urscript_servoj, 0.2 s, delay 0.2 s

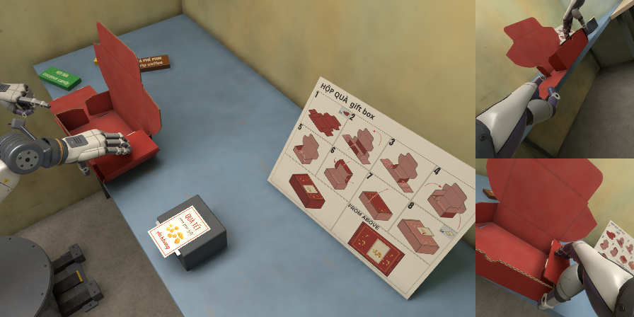R joints 8 24 -17 111 18 -56 16, 560 -176 877, 27 14 -95, 94 17 29, 96, tips 15 -11 123, 21 100 126, 4 105 126, -12 106 121, -28 103 103. L joints -26 13 4 113 62 -39 -56, 404 188 782, 37 -24 -90, -75 49 -44, 0, tips 38 -83 86, 27 -143 97, 6 -40 64, -10 -38 59, -22 -38 55. Torso joints 749. Camera 572 -894 1604, 30 58 -76, 89 -46 -1
servoj([0.1348, 0.4109, -0.2949, 1.9309, 0.3065, -0.9808, 0.2842]) # right
rq_move(0) # right
set_thumb([0.015, -0.011, 0.123]) # right
set_index([0.021, 0.100, 0.126]) # right
set_middle([0.004, 0.105, 0.126]) # right
set_ring([-0.012, 0.106, 0.121]) # right
set_little([-0.028, 0.103, 0.103]) # right
servoj([-0.4466, 0.2332, 0.0649, 1.9734, 1.0740, -0.6781, -0.9786]) # left
rq_move(255) # left
set_thumb([0.038, -0.083, 0.086]) # left
set_index([0.027, -0.143, 0.097]) # left
set_middle([0.006, -0.040, 0.064]) # left
set_ring([-0.010, -0.038, 0.059]) # left
set_little([-0.022, -0.038, 0.055]) # left
set_torso([0.749])

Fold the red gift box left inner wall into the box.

servoj([0.1549, 0.4076, -0.3112, 1.8903, 0.3251, -1.0104, 0.2760]) # right
rq_move(31) # right
set_thumb([0.015, -0.012, 0.123]) # right
set_index([0.020, 0.090, 0.128]) # right
set_middle([0.005, 0.101, 0.127]) # right
set_little([-0.028, 0.104, 0.103]) # right
servoj([-0.5126, 0.2549, -0.0079, 1.8090, 1.3655, -0.4535, -1.2253]) # left
set_little([-0.021, -0.038, 0.055]) # left
